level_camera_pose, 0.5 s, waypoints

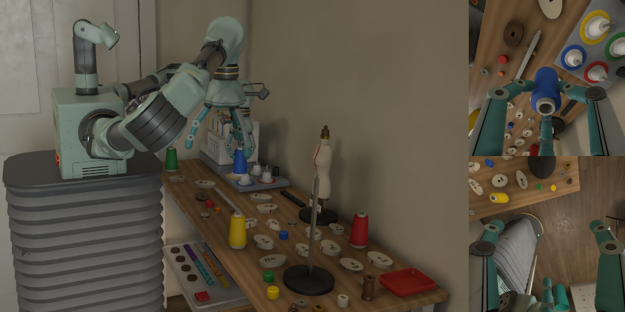R -16 299 1076, 0 100 0, -37 0 -93, 142, tips 0 -82 147, 71 41 147, -71 41 147. L 37 525 1730, -1 100 -1, 12 1 99, 40, tips 0 27 146, 25 -15 146, -24 -14 146. Base. Camera 696, 1 29 96, 100 -3 0
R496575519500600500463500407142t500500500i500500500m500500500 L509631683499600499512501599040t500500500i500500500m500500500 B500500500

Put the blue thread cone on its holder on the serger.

L515627704500600500512500599025t500485494i483513491m517511492
